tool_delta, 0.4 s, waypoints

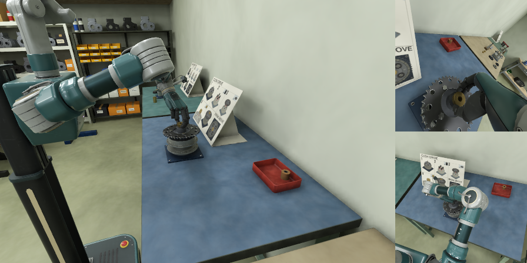R -83 333 830, 0 100 1, 60 1 -80, 28, tips 15 25 124, 24 68 125, 6 68 125, -9 41 57, -21 40 52. Base. Camera 480, -1 41 91, 100 3 0

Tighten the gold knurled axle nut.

R500500502500499606485t502516496i499491497m501493498r499501499l500501499 B500500500
